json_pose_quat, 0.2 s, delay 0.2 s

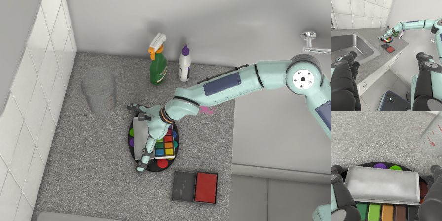R 732 -593 918, 60 -9 -79, -9 -100 4, 152, tips 0 -118 158, 15 117 161, -15 115 162. L 498 64 1181, 25 -91 -35, -85 -37 37, 152, tips 0 92 177, 15 -91 178, -15 -91 178. Camera 797 239 2419, -11 -52 -85, -98 19 1
{"right": {"position": [0.732, -0.593, 0.918], "rotation": [0.035, 0.946, -0.034, 0.320], "gripper": 0.152, "thumb": [0.000, -0.118, 0.158], "index": [0.015, 0.117, 0.161], "middle": [-0.015, 0.115, 0.162]}, "left": {"position": [0.498, 0.064, 1.181], "rotation": [0.433, 0.740, -0.355, 0.374], "gripper": 0.152, "thumb": [0.000, 0.092, 0.177], "index": [0.015, -0.091, 0.178], "middle": [-0.015, -0.091, 0.178]}}

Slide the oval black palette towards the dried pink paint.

{"right": {"position": [0.667, -0.611, 0.917], "rotation": [0.040, 0.951, -0.061, 0.300], "thumb": [0.000, -0.117, 0.158], "middle": [-0.015, 0.118, 0.160]}}
